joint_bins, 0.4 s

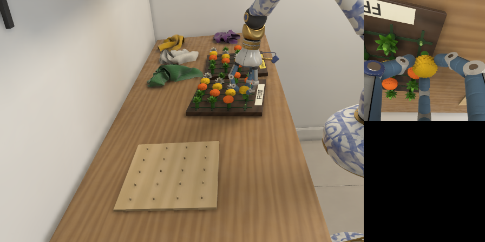R joints 19 30 -26 109 33 42 -130, 440 -277 100, 18 3 -98, 43 90 11, 32, tips 0 -23 146, 22 12 146, -21 12 146. Torso joints 512. Base. Camera 469 1045 663, 14 -88 -45, -99 -10 -11

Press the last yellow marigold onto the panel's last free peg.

133 133 131 128 132 124 122 31 128 128 128 128 128 128 128 128 128 128 128 128 128
